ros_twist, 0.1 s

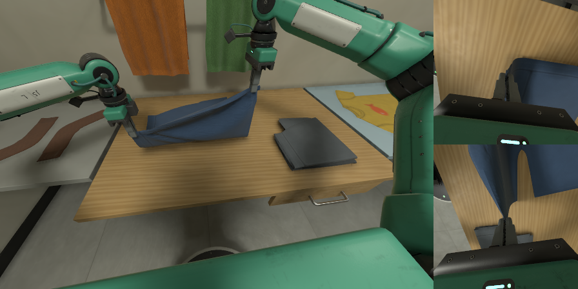R 591 -207 1033, 0 1 -100, 100 3 0, 2. L 565 225 909, 0 0 -100, 100 4 0, 4. Base. Head -9 46. Camera 135 -12 1253, 69 -10 -72, -15 -99 0

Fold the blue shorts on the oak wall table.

right_twist: {linear: {x: -0.007, y: -0.007, z: 0.001}, angular: {x: 0.00, y: 0.00, z: 0.00}}
right_gripper: {position: 0.001}
left_twist: {linear: {x: 0.000, y: 0.000, z: 0.000}, angular: {x: 0.00, y: 0.00, z: 0.00}}
left_gripper: {position: 0.003}
cmd_vel: {linear: {x: 0.000, y: 0.000}, angular: {z: 0.00}}
head: {pan: 0.00, tilt: 0.00}
